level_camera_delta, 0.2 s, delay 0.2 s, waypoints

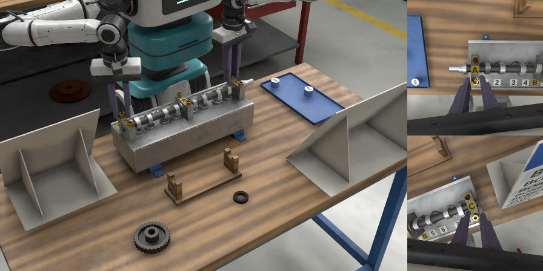R -230 830 1145, 0 100 0, -100 0 -7, 23. L 87 829 1352, 0 100 0, -74 0 -67, 23. Base. Camera 995, 0 62 78, 100 0 0

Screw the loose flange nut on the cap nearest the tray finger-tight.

R500500499499444500500 L500499500500444500500 B500500500
